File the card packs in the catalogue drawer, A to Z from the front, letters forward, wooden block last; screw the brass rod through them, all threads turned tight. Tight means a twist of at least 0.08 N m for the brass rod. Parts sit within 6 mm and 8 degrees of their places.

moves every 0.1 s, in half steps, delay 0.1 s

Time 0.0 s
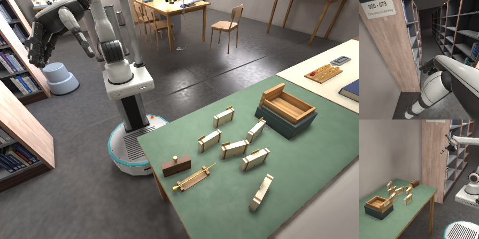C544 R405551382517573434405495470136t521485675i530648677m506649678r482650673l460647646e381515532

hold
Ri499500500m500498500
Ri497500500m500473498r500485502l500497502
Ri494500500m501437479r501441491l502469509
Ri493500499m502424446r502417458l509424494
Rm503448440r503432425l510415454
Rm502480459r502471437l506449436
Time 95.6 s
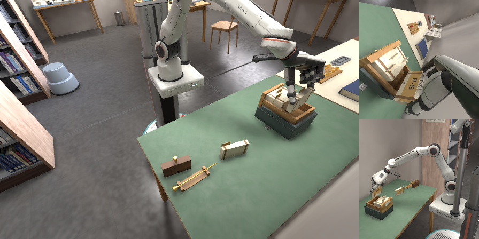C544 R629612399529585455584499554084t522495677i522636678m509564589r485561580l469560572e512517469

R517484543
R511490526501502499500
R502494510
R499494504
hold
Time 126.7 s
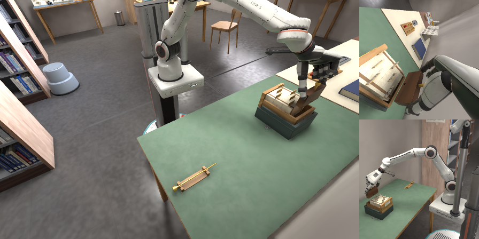C544 R639609400526588460586497551083t520495677i522636678m509564589r486561579l469560572e518522465

R502522504503500494500
R502536504503500491500
R502540504504498490500t501517502
R499534501505498491500
R492528500505500491500
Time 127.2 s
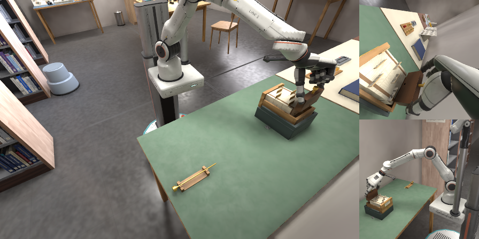C544 R641617400531588463586492551084t520495677i522636678m509564589r486561579l469560572e520523464

R490518502504500493500
R490518507501500496500
R495520506
R494522503
R491516497
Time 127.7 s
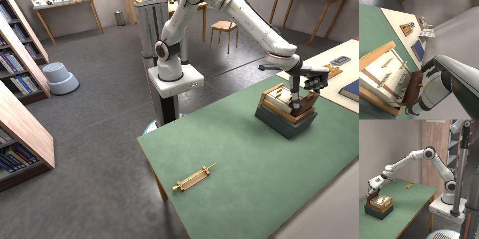C544 R640624401535587465585486551084t521495677i522635678m509564589r486561579l469560572e520524462

R487512496
R491516497500500503500
R499522501499500504500
R503530506495500509500
R507534507493500510500
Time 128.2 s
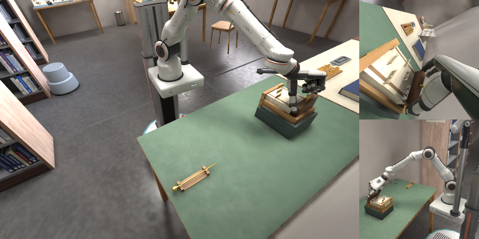C544 R639627400535587465585486551085t521493676i521635678m509564589r486561579l469560572e521525461

R510534510493500510500
R509534511493500510500
R505532510495500509500i502482502
R500532508496500507500i502480502
R500536508
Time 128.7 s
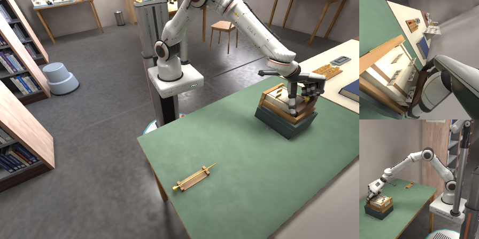C544 R640632401530587461586493551091t521488675i520636678m509563588r486561579l469560572e524527461

R499538510496498507500
hold
R497536509
hold
hold
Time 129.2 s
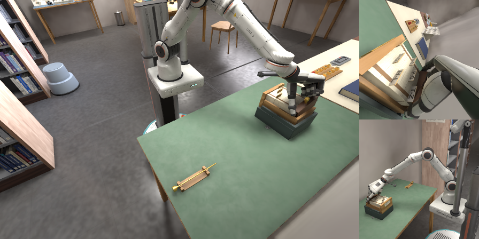C544 R641633401532586461586491551091t521488675i519636677m510563588r486561579l469560572e524527461

hold
R496536507t500521503i502483502
Rt500508502i501493501
Rt500499500i500500501
Rt500498500i500501500
Rt500498500i500501500m500500501
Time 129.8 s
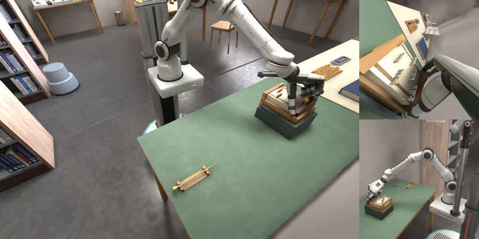C544 R641633401532586461585491551093t522486675i519639677m510563587r486561579l469560572e524527461

Rt500498500i500501500
Rt500497499i500504500m500500502r500500501l500500501
R497532506496500510500t500497499i502508499m499500510r500499502l500499502
Rt500499500i502507499m498499512r500497509l501497507
Rt500501501m498502518r500498506l502497509
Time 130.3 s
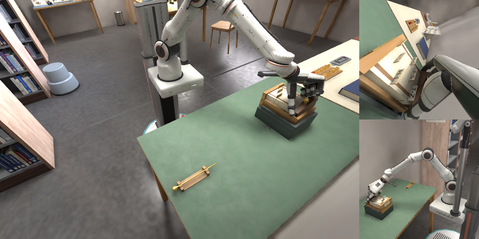C544 R640633401531586461586492551100t521482674i520647676m511560590r486560581l468559573e524527461

Rm498504517r500496506l501499504
Rm498504514r500497505l500500502
R503536508m498504514l500500502
Ri501499500m498505513r500500503
Rm498506513r500501503l500500502
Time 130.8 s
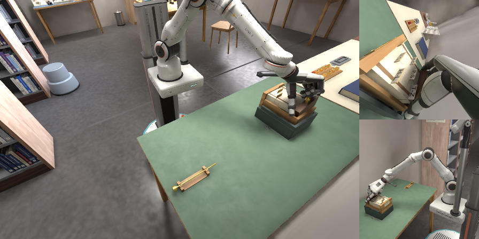C544 R640633401532586460586491551098t522484675i521649676m510558602r486555591l469557581e523527461

Rm498508512l501500502
Ri500501500m498509512r500502503
Rm498508510r500502504l501499501
Rl500499501
Rm499507504r500501505
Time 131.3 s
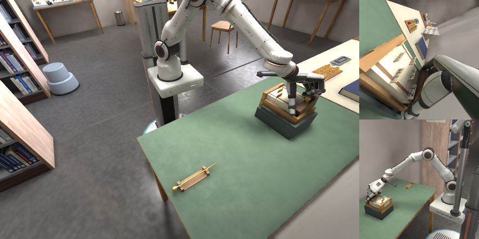C544 R640632401533586460586491551101t521484675i522649676m508563613r486557592l470556584e523527461

hold
Rm499504502
R502542510m499502501
R500540508500498511500m499501500r499500505
R496536507503498506500m500501499
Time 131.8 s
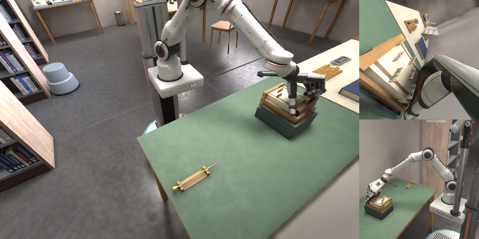C544 R641632401533586461586490551103t521484675i522649676m508567613r486558593l469556584e523527461

R494530503507498501500m500500498r500499504
R493520502510498498500m500499498
R493510499510498495500m500499498
R494504497507498496500m500499498r500500501
R494504497506500497500t500501500m501496496
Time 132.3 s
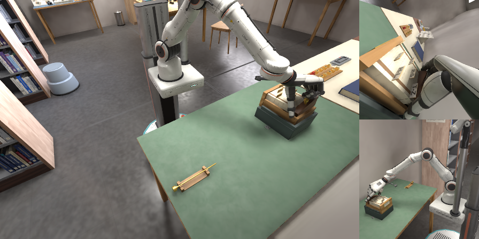C544 R640633401540586469583479551102t521484675i522649676m508566610r486557596l469556584e523528458

R494502497506500497500r500499500
R493502499m501498498
R493502499503500497500m500498498r500500499
Rm500498498
hold
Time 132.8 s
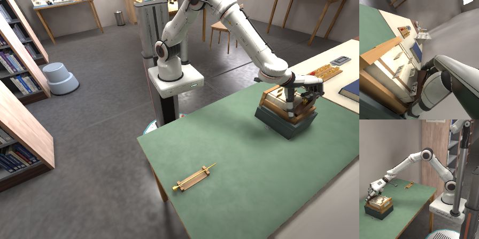C544 R639633400543586472583475550100t521485675i522649676m509562606r486557595l469556584e522528457

hold
hold
hold
Rr500501499
Rm500499498
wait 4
Rt501501500m500500499
hold
R497502500
Rt501503500m501499500r500499500
Rt501505501
hold
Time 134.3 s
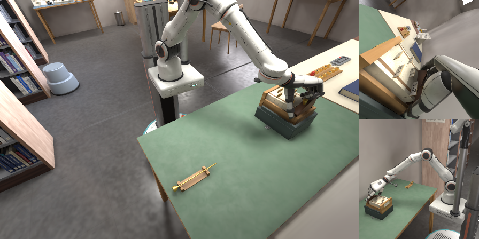C544 R639633400543586472583475550099t522485675i522649676m509562605r486557594l469556584e522529456

hold
R497502503m499500500
hold
hold
hold
Rt500504501r500500501
